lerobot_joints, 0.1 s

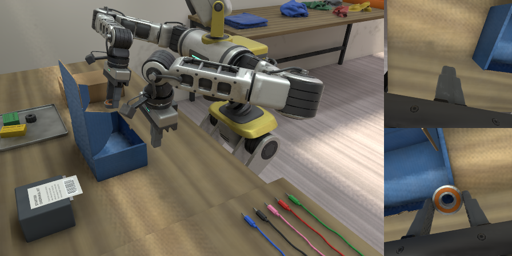R joints 105 36 -91 121 91 -90 85, 387 -97 128, 24 -1 -97, 0 -100 0, 46. L joints 121 63 -107 111 114 -88 47, 393 246 162, 0 -18 -98, 0 -98 18, 0. Torso joints 285. Base. Camera 680 871 607, -46 -73 -51, -85 53 1
{"right_j1.pos": 104.8, "right_j2.pos": 36.1, "right_j3.pos": -90.7, "right_j4.pos": 121.4, "right_j5.pos": 90.5, "right_j6.pos": -89.7, "right_j7.pos": 85.4, "right_grip.pos": 42, "left_j1.pos": 121.2, "left_j2.pos": 62.9, "left_j3.pos": -106.7, "left_j4.pos": 111.0, "left_j5.pos": 114.0, "left_j6.pos": -88.2, "left_j7.pos": 47.0, "left_grip.pos": 0, "t1.pos": 284.7, "forward.pos": 0.0, "left.pos": 0.0, "turn_left.pos": 0.0}

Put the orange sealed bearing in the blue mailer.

{"right_j1.pos": 105.0, "right_j2.pos": 25.4, "right_j3.pos": -91.5, "right_j4.pos": 114.9, "right_j5.pos": 90.3, "right_j6.pos": -88.6, "right_j7.pos": 89.5, "right_grip.pos": 34, "left_j1.pos": 121.1, "left_j2.pos": 62.9, "left_j3.pos": -106.7, "left_j4.pos": 111.1, "left_j5.pos": 113.9, "left_j6.pos": -88.1, "left_j7.pos": 46.9, "left_grip.pos": 0, "t1.pos": 285.5, "forward.pos": -0.1, "left.pos": 0.0, "turn_left.pos": 0.0}
